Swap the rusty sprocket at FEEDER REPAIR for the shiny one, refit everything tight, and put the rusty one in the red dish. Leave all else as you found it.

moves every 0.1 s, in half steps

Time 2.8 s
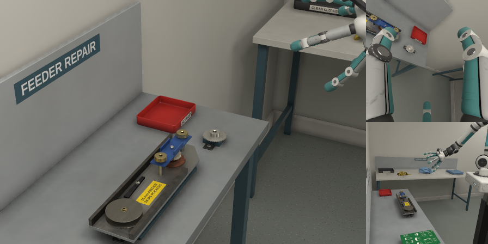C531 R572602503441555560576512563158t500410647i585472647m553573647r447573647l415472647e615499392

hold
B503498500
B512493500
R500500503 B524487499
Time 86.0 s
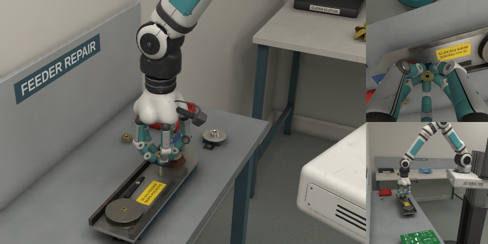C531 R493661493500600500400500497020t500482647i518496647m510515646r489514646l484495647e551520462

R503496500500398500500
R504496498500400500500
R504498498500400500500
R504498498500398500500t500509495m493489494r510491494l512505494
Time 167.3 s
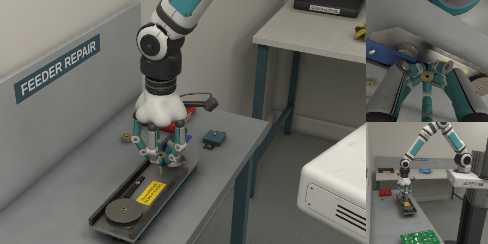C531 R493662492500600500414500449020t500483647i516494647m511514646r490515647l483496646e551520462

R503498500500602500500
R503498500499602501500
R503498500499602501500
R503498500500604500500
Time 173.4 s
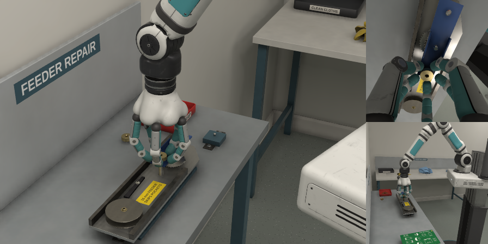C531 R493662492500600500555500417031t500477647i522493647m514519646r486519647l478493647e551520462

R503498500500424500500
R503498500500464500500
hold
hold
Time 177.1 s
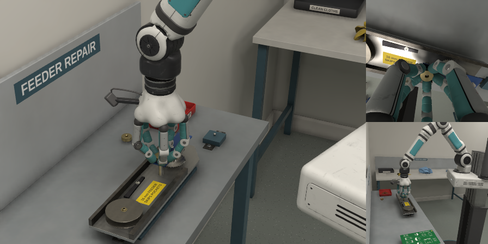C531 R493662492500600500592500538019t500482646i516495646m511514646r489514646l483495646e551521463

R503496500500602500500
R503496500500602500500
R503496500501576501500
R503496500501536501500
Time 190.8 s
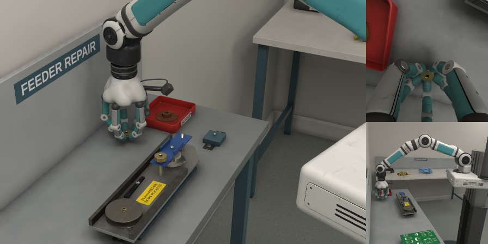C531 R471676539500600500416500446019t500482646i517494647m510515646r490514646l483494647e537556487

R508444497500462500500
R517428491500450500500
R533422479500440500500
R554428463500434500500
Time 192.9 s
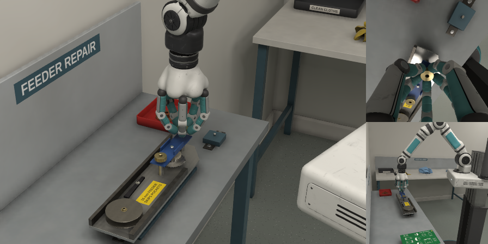C531 R504659516500600500559500419020t500482646i517494647m510515647r489514647l483494647e557521473

R503510500
R503508500
R503504500
hold
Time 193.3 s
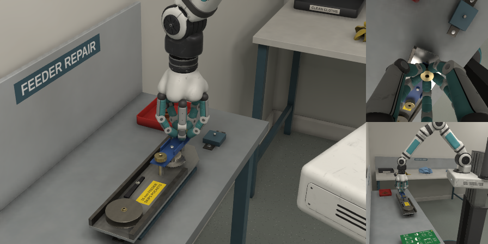C531 R504661516500600500559500419019t500482646i517494647m510515647r490514647l483494647e556522473

R503500500
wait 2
R503500500500510500500
R503500500500526500500
R503500500500554500500t500507497i488506493m494490493r507490493
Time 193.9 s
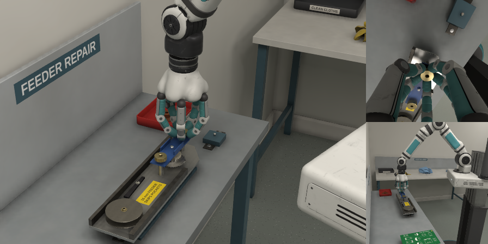C531 R504661516500600500552500414019t500482646i517494647m511514647r490514647l483494647e556522473

R503500500500582500500
R503500500500598500500
R503500500500602500500
R503500500500602500500
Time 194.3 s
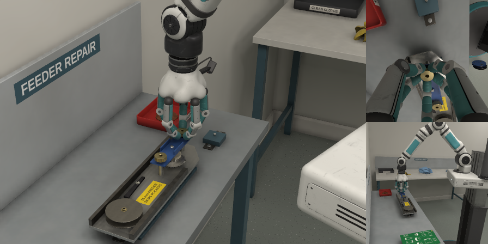C531 R504661516500600500486500401019t500482646i517494647m511514646r490514646l483494647e556522474

R503500500500602500500
R503500500500602500500
R503500500500602500500
R503500500500602500500
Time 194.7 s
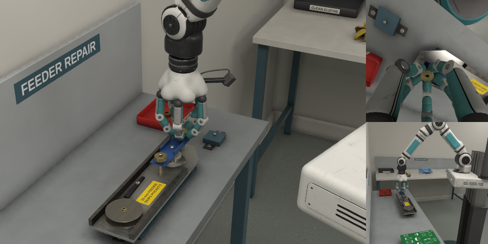C531 R504661516500600500421500438019t500482646i517494647m511514646r490514646l483494647e556522474

R504500498500602500500
R504500498499602501500
R504500498499602501500
R504500498500602500500
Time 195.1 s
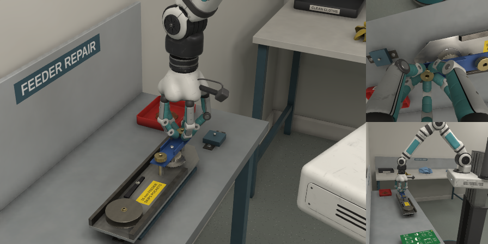C531 R504662516500600500401500510019t500482646i517494647m511514646r490514646l483494647e556522474

R504500498500602500500m494491495r506490494l513503493
R503500500500602500500
R503500500500602500500
R503500500500602500500
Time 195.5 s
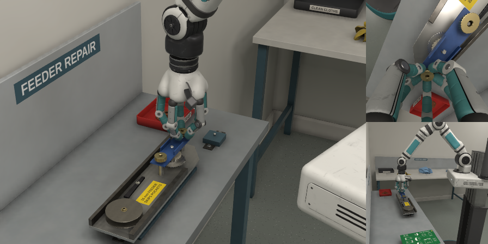C531 R504662516500600500436500577019t500482646i517494647m511515646r490514646l484494647e556522474

R503500500499602501500
R503500500499602501500
R503500500500604500500
R503500500500602500500
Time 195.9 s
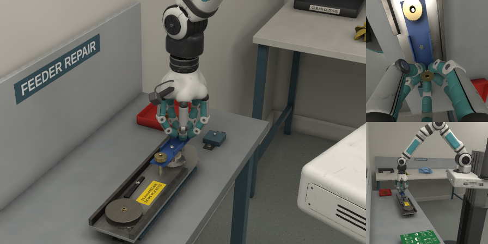C531 R504662516500600500508500600019t500482646i517494647m511515646r490514646l484494647e556522474

R503500500500602500500
R503500500500602500500
R503500500500602500500
R503500500500602500500
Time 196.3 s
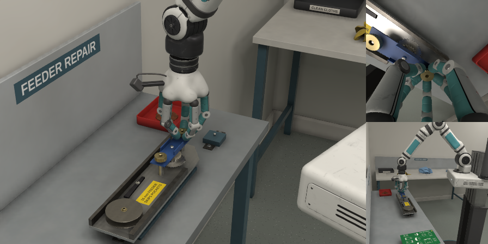C531 R504662516500600500575500566019t500482646i517494647m511515646r490514646l484494647e556522474

R503500500500602500500
R503500500500602500500
R503500500500602500500
R503500500500602500500
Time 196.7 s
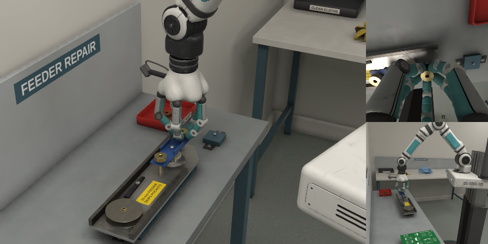C531 R504662516500600500600500496019t500482646i517494647m511515646r490514646l484494647e556522474

R503500500500586500500
R503500500500546500500
R503500500500514500500
hold
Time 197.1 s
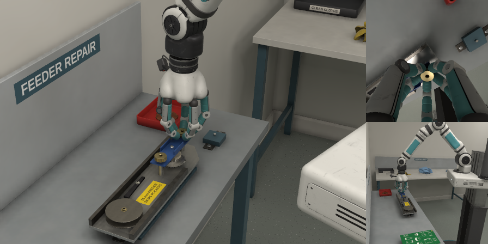C531 R504662516500600500590500457019t500482646i517494647m511515646r490514646l484494647e556522474

hold
R503498500t500504498i492504496m496494497r503493496l508503496
R503496500500496500500t500501500i499501500m499499500r501499500l501500500
R503498500500492500500t500499500i501500500m500501500r500501500l499500500
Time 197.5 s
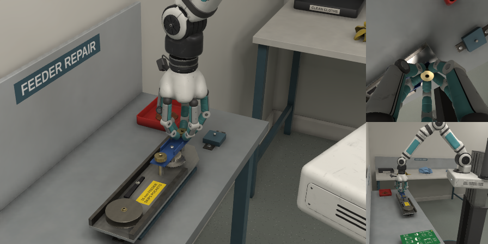C531 R504661516500600500591500458021t500481646i518494647m511515647r489515647l483494647e556522474

R503498500500484500500r500501500
R503498500500450500500t500499499i501500499m501500499r500501499l499500499
R503498500500414500500m501500499r499501499
R503498500501400501500t500497500i503498500m503502500r498503500l497499500
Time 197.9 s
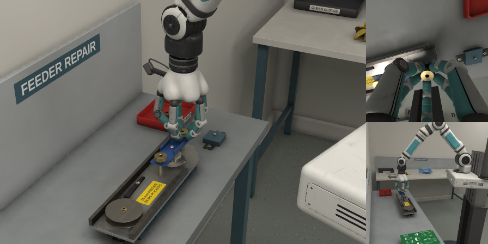C531 R504661516500600500600500503024t500480646i520494647m512516646r488516646l482494646e556522474

R503498500500398503500t500497500i503498500r498503500
R503498500500396500500t500498500i502499500r499502500l498499500
R503498503500396500500t500499500i501500500m500501500r499501500l498499500
R503498500500396500500
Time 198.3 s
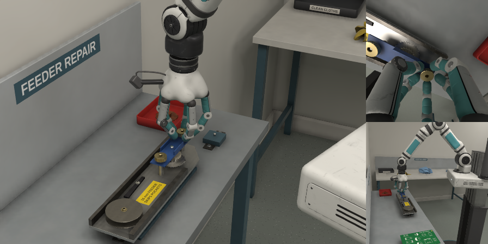C531 R504661516500600500569500572029t500477646i522493647m514518646r487518646l479493647e556522473

R503498500500396500500t500499501
R503498500500396500500l499500500
R503498500500398500500
R503498500500398500500
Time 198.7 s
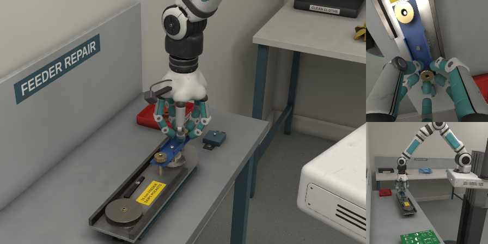C531 R504661516500600500499500600030t500476647i522493647m513519646r487518646l478492647e556522473

R503498500500396500500
R503498500500396500500
R503498500500396500500
R503498500500396500500
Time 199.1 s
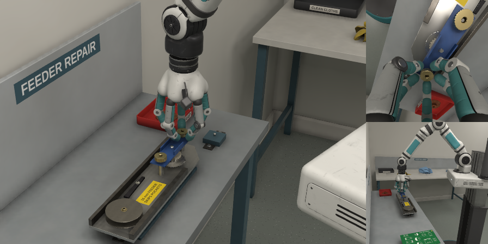C531 R504661516500600500428500570030t500476647i522493647m513519646r487518646l478492647e556522473

R503498500500396500500
R503498500500398500500
R503498500500398500500
R503498500500396500500
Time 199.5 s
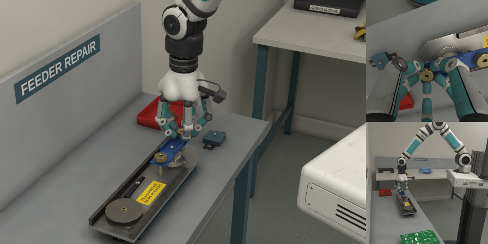C531 R504661516500600500400500499030t500476647i522493647m513519646r487518646l478492647e556522473

R503500500500396500500
R503500500500396500500
R503498500500396500500
R503498500500396500500
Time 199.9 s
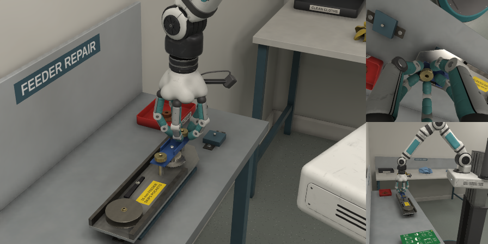C531 R504662516500600500430500429030t500476647i522493647m513519646r487518646l478492647e556522473

R503498500500398500500
R503498500500398500500
R503498500500396500500
R503498500499396501500
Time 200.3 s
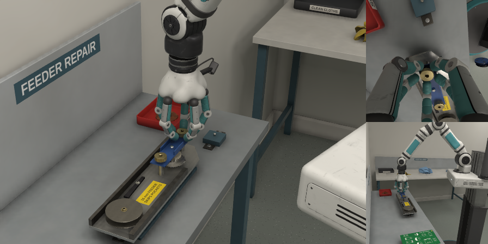C531 R504662516500600500500500400030t500476647i522493647m513519646r487518646l478492647e556522473

R503498500499396501500
R504498501501398501500
R504498501501424501500
R503498500500466500500
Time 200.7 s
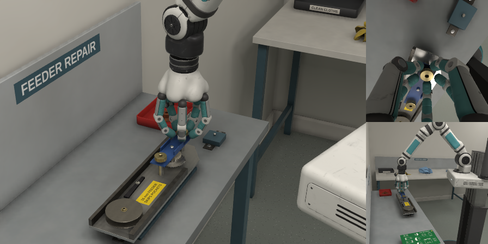C531 R504661516500600500559500419030t500476647i522493647m513519646r487518646l478492647e556522474

R503498500500492500500
hold
Rt500501500i499500500l501501500
Rt500504500i496502500m498497500r502497500l504502500
R503498500500502500500t500505500i495502500m497496500r503496500l505502500
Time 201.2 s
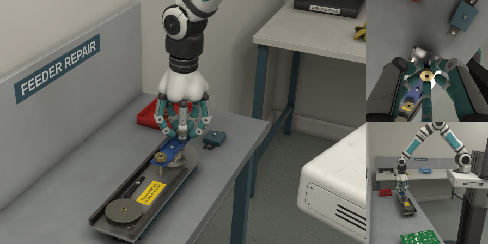C531 R504661516500600500560500420029t500478647i521493647m513518646r487518646l479493647e556522474

R503498500500510500500t500505500i495502500l505502500
R503498500500518500500t500505500i494502500m497496500r503496500l505502500
R503498500500544500500t500501500i499500500m500499500r502498500l501500500
R503500500500576500500t500504498i494502497m497496498r503496498l506501497
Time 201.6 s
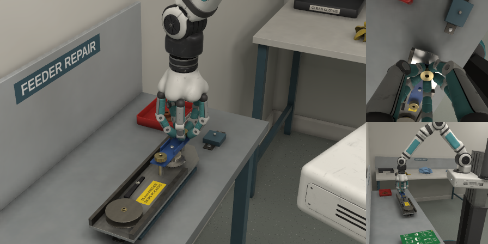C531 R504661516500600500545500410022t500481648i518494648m511515647r489516647l481495648e556522473

R503500500500596500500t500507496i490504494m494492495r505492495l511502494
R503500500500602500500t500510494i486505491m492490492r507489492l514503492
R503498500500602500500t500509495i487505492m492490493l513503493
R503498500500602500500
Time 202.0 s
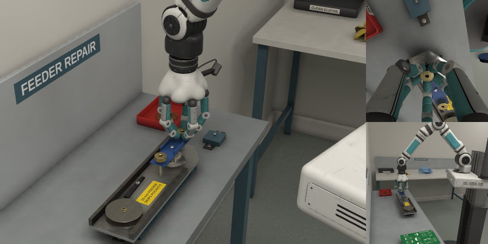C531 R504662516500600500472500404019t500483646i517494647m510514646r490515646l483495647e556522474

R503498500500604500500t500508496r506490494
R503496500500604500500i488506493
R503498500500602500500
R503498500500602500500
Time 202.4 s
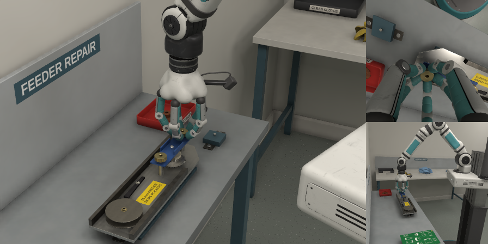C531 R504662516500600500413500451019t500483646i517494647m510514646r490515646l483495647e556522474

R503496500500602500500
R503498500500604500500
R503498500501604501500
R503496500501602501500
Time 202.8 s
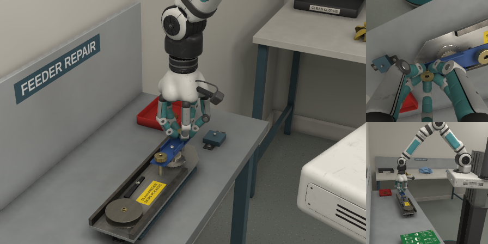C531 R504662516500600500403500526019t500483646i517494647m510515646r490515646l483495647e556522473

R503498500499602501500
R503498500499602501500
R503496500500602500500r505489494
R503498500500604500500
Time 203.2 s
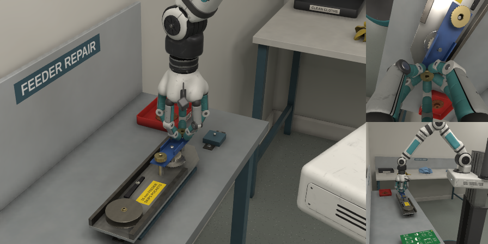C531 R504662516500600500449500586019t500483646i517494647m510515646r490515646l483495647e556522474

R503498500500604500500
R503496500500602500500
R503498500500602500500
R503498500500604500500
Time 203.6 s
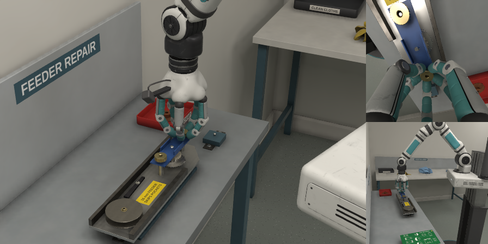C531 R504662516500600500523500597019t500483646i517494647m510515646r489514646l483495647e556522474

R503496500500604500500
R503498500501602501500
R503498500501602501500
R503496500500602500500
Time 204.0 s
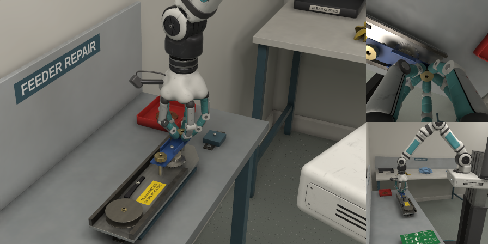C531 R504662516500600500585500553019t500483646i517495647m510515646r489514646l483495647e556522474

R503498500500602500500
R503498500500602500500
R504496498500604500500
R503498500500590500500m494490494r506490494l512505493
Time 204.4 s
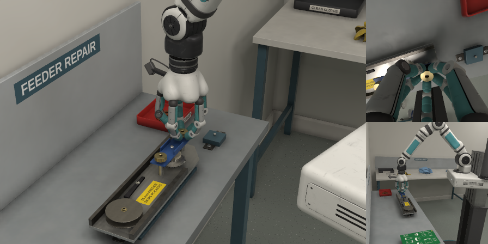C531 R504662516500600500598500478019t500482646i517494647m510515646r489514646l483494647e556522474

R503498500500552500500
hold
hold
Rt500507496i490506494m495491495l511503494
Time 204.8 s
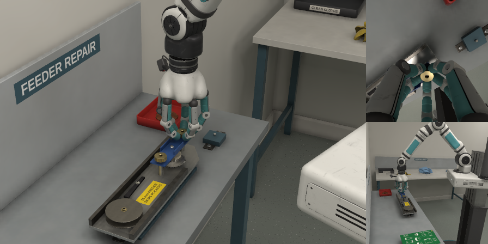C531 R504662516500600500590500457019t500483646i517494647m510515646r489514646l483495647e556522474

R504496498501496501500t500503499i495503498m498496498r503496498l505501498
R504496498501492501500t500499500i500499500m500501500r500501500l500500501
R503498500500484500500l499500500
R503498500500452500500i500500499m500501500r499501500
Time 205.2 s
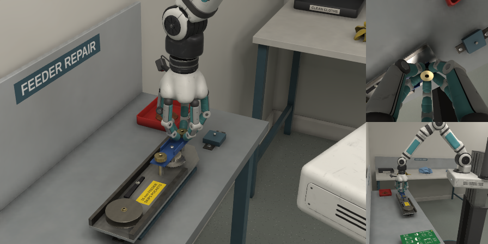C531 R504662516500600500593500463022t500481647i518494647m511516647r489516647l481494648e556522473

R503498500500416500500t500500499i501500499m501500499l499500499
R503498500500400500500t500498499i502500499m502501499r499502499l498500499
R503498500500396500500t500496500i504499500m503502500r498503500l496499500
R503498500500396500500
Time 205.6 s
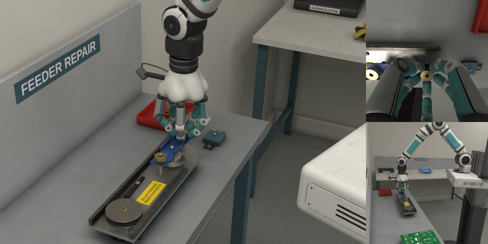C531 R504662516500600500595500531026t500479646i520494646m512517646r488517646l480494646e556522473

R503498500500396500500
R503498500500396500500
R503498500500396500500
R503498500500398500500
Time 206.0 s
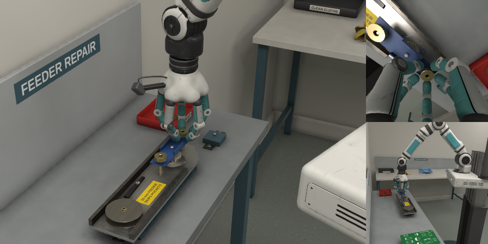C531 R504662516500600500545500589030t500477647i522493647m514518646r486519646l477493647e556522473

R503498500500398500500m500501500
R503498500500396500500l500499500
R503498500500396500500
R503498500500396500500
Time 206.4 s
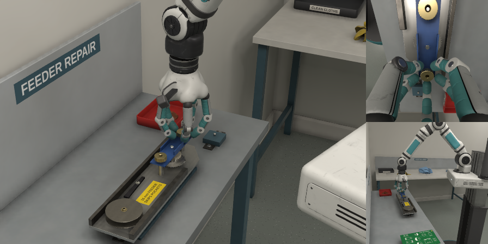C531 R504662516500600500470500595031t500476647i522493647m514519646r486519646l477493647e556522473

R503498500500396500500
R503498500500396500500i500499500
R503498500500398500500
R503498500500398500500
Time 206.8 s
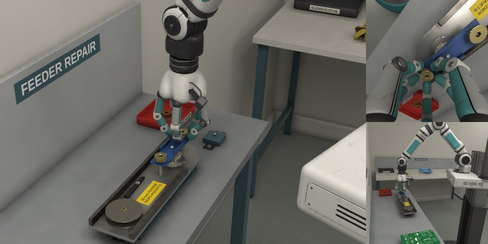C531 R504662516500600500411500546031t500476647i522493647m514519646r486519646l477492647e556522473

R503498500500396500500
R503500500500396500500
R503500500500396500500
R503498500500396500500
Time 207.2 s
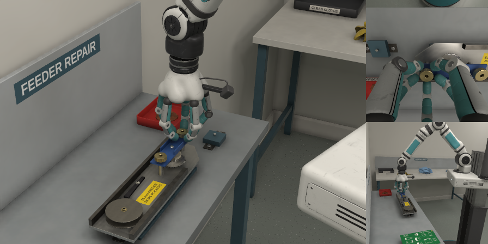C531 R504662516500600500404500470031t500476647i522493647m513519646r486519646l477492647e556522474

R503498500500396500500
R503498500500398500500
R503498500500398500500
R503498500500396500500
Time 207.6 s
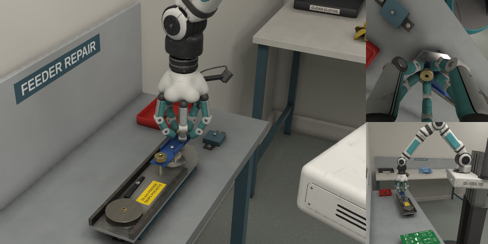C531 R504662516500600500453500412031t500476647i522493647m513519646r486519646l477492647e556522474

R503498500501396501500
R503498500501396501500
R503498500500396500500
R503498500500398500500
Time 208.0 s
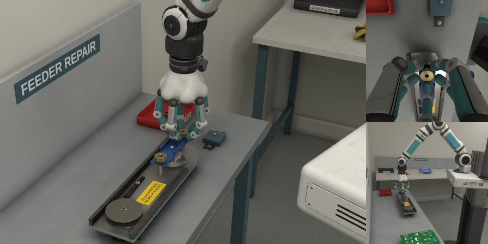C531 R504662516500600500529500404031t500476647i522493647m513519646r486519646l477492647e556522474

R503498500500424500500
R503498500500466500500
hold
hold
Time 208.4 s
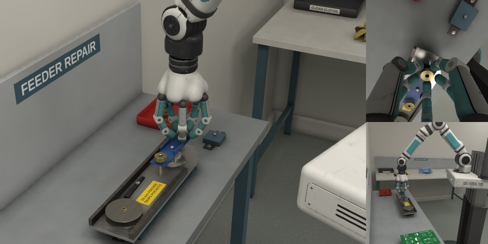C531 R504662516500600500559500420031t500476647i522493647m513519646r486519646l477492647e556522474

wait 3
R503500500
hold
hold
Rt500501500l501501500
Rt500504500i497501500m499498500r502498500l505502499
R503498500500502500500t500505500i496502500m498497500r503497500
R503498500500512500500t500505500i495502500m498496500r503497500l505502500
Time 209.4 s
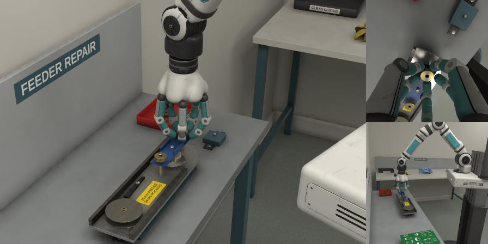C531 R504662516500600500559500419026t500480647i520493647m513518646r488517646l481494646e556522474

R503498500501526501500t500505500i495502500m498496500r503496500l504501500
R503498500501556501500t500501500i499500500m498496500r502496500l505501500
R504498498499586501500t500502499i497501499m499499500r500498499l502500499
R503500500499600501500t500506497i493503496m496496497r503495497l506502497
